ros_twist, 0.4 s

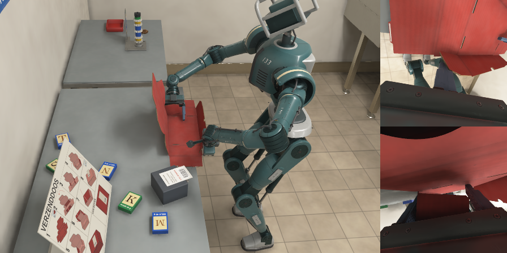R 496 -86 817, 3 86 -51, -100 3 0, 90. L 374 180 839, -2 -54 -84, -5 -84 54, 0. Base. Camera 651 1480 1985, -12 -78 -61, -99 12 4

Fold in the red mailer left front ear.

right_twist: {linear: {x: 0.000, y: 0.000, z: 0.000}, angular: {x: 0.00, y: 0.00, z: 0.00}}
right_gripper: {position: 0.090}
left_twist: {linear: {x: 0.114, y: -0.112, z: 0.032}, angular: {x: 0.49, y: -0.03, z: -0.01}}
left_gripper: {position: 0.000}
cmd_vel: {linear: {x: 0.000, y: 0.000}, angular: {z: 0.000}}
